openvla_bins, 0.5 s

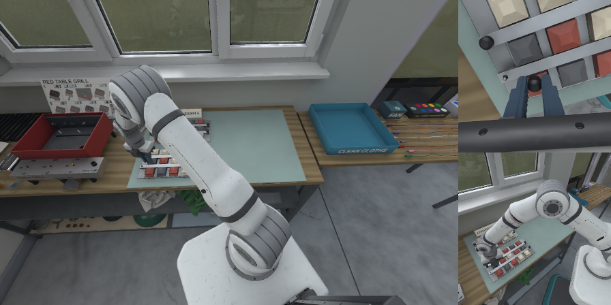R -386 35 870, 1 62 79, 98 15 -13, 16. Base. Head -27 52. Camera 793, 0 -62 -79

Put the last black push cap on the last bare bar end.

96 129 131 127 130 130 21 128 128 128 128 128
